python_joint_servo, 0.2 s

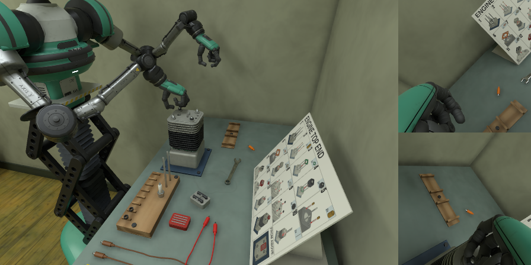R joints 40 10 -58 104 20 -83 34, 422 104 211, 0 1 -100, 85 52 1, 7, tips 18 31 107, 18 62 108, 7 43 74, -10 41 66, -21 39 59. L joints 31 42 -6 110 47 -93 9, 502 304 336, 0 0 -100, -98 18 0, 10, tips 18 -29 106, 17 -64 108, 6 -43 74, -10 -40 66, -22 -39 59. Torso joints 388. Base. Camera 746 -677 582, -25 83 -49, 96 28 -1
right.servo_j([0.696, 0.170, -1.019, 1.820, 0.341, -1.445, 0.601])
right.gripper.move(0.007)
right.move_thumb(0.018, 0.031, 0.107)
right.move_index(0.018, 0.062, 0.108)
right.move_middle(0.007, 0.043, 0.074)
right.move_ring(-0.010, 0.041, 0.066)
right.move_little(-0.021, 0.039, 0.059)
left.servo_j([0.536, 0.738, -0.096, 1.915, 0.819, -1.621, 0.156])
left.gripper.move(0.010)
left.move_thumb(0.018, -0.029, 0.106)
left.move_index(0.017, -0.064, 0.108)
left.move_middle(0.006, -0.043, 0.074)
left.move_ring(-0.010, -0.040, 0.066)
left.move_little(-0.022, -0.039, 0.059)
torso.move(0.388)
base.move(0.000, 0.000, 0.000)

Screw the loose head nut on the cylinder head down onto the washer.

right.servo_j([0.694, 0.201, -0.996, 1.825, 0.359, -1.434, 0.582])
right.move_index(0.017, 0.063, 0.108)
left.servo_j([0.547, 0.733, -0.109, 1.913, 0.811, -1.625, 0.162])
left.move_middle(0.006, -0.044, 0.074)
left.move_little(-0.021, -0.039, 0.059)
